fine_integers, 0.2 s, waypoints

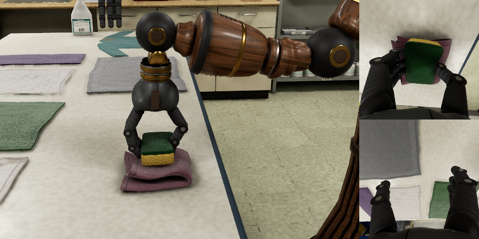R 699 -237 234, 0 0 -100, 0 100 0, 126, tips 0 -75 145, 23 74 147, 0 74 147, -23 74 147. L 592 279 51, 4 -1 -100, -100 5 -4, 46, tips 0 34 144, 23 -30 147, 0 -30 147, -23 -30 146. Camera 606 1095 433, -7 -93 -37, -100 8 -1
69887,-23665,23404,-1,-31410,6,12610,0,-7529,14509,2303,7362,14675,0,7362,14675,-2303,7362,14675,59250,27946,5088,-21502,22622,-532,4591,0,3364,14449,2303,-2989,14655,0,-2996,14654,-2303,-2997,14626

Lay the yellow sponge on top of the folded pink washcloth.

69928,-23671,23318,-6,-31412,10,12610,0,-7528,14510,2303,7360,14675,0,7360,14675,-2303,7361,14675,59464,28133,4888,-21494,22624,-536,3170,0,2822,14348,2303,-2765,14557,0,-2715,14641,-2303,-2666,14562
